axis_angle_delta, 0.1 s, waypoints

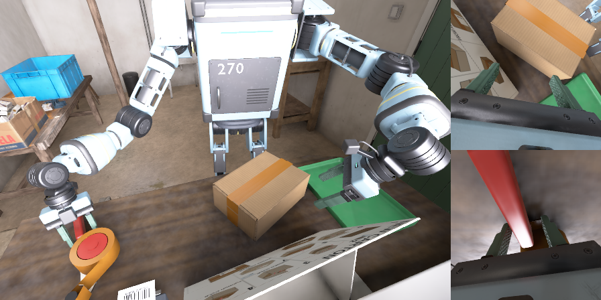R 495 -535 19, 27 16 -95, -51 86 0, 55. L 529 138 177, -32 -53 -79, -86 51 0, 93. Base. Camera 882 -136 586, -80 6 -59, 9 100 -2

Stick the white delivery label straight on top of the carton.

right position: -1.1 -0.9 3.0; rotation: -0.94 -0.14 0.30 0.1
left position: 0.1 0.0 0.1; rotation: 0.34 -0.03 0.94 0.7
base: 0.0 0.0 0.0
